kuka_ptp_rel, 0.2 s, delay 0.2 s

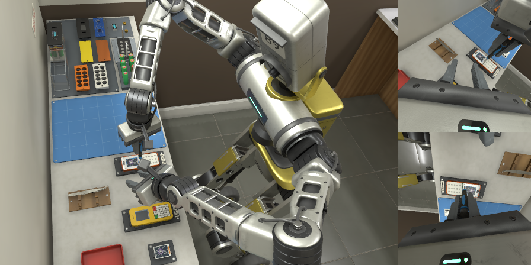R joints 126 16 -130 101 -57 60 139, 422 -71 114, 0 0 -100, 97 25 0, 16. L joints 120 41 -132 118 -92 13 -163, 461 43 139, 37 -67 -64, -88 -48 0, 34. Torso joints 348. Base. Camera 572 534 1006, -30 -54 -78, -93 34 12

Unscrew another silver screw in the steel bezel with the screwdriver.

R: PTP_REL {A1 0.25, A2 -0.13, A3 -0.14, A4 0.21, A5 0.10, A6 -0.22, A7 1.60}
R: GRIP(0.3)
L: PTP_REL {A1 0.05, A2 0.07, A3 -0.02, A4 0.09, A5 -0.13, A6 0.00, A7 0.11}
